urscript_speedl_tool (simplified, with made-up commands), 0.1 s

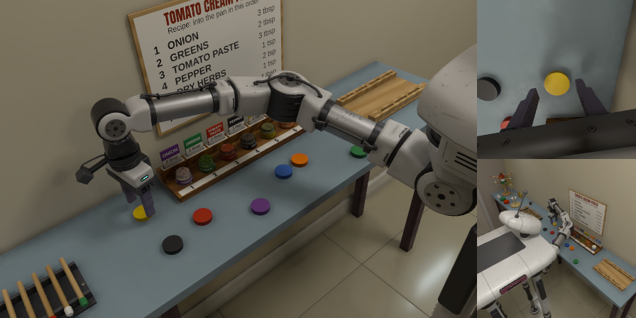R -269 622 626, 1 100 0, -74 0 67, 58. Base. Camera 1379, -5 63 77, 100 8 0

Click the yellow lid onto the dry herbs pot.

speedl(in_tool([0.000, -0.001, 0.025, 0.00, 0.00, 0.00]), a=5)
rq_move(120)
set_base([0.000, 0.000, 0.00])
